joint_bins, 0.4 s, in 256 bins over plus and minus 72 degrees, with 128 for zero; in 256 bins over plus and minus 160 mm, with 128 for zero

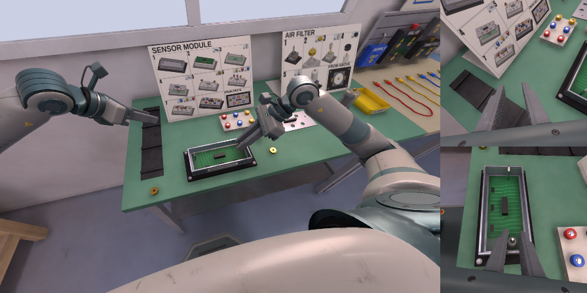R joints 32 54 -26 133 -93 85 -18, 453 -194 902, 10 57 -82, 98 -20 -2, 21. L joints 69 47 -61 127 -111 72 26, 590 100 988, 42 -51 -75, -77 -64 0, 34. Torso joints 655. Camera 126 -21 1371, 57 -17 -80, -28 -96 0

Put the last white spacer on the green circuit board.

137 130 131 129 135 132 136 85 128 128 128 128 128 128 128 67 128
